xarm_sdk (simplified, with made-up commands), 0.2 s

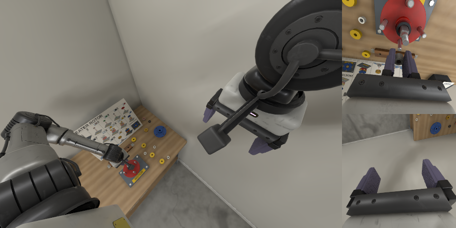R 379 27 743, 0 0 -100, 0 100 0, 94. L 134 383 167, 0 0 -100, -100 -1 0, 19. Base. Camera 212 47 961, 41 37 -83, 67 -74 0
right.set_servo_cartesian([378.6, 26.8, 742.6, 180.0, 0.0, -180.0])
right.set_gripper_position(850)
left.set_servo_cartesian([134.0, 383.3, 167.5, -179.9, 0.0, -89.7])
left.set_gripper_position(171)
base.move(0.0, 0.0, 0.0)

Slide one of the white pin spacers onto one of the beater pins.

right.set_servo_cartesian([378.8, 26.9, 742.4, 179.9, 0.0, -180.0])
left.set_servo_cartesian([130.3, 381.0, 167.2, -180.0, 0.0, -89.7])
left.set_gripper_position(116)
base.move(-0.1, 0.0, 0.0)
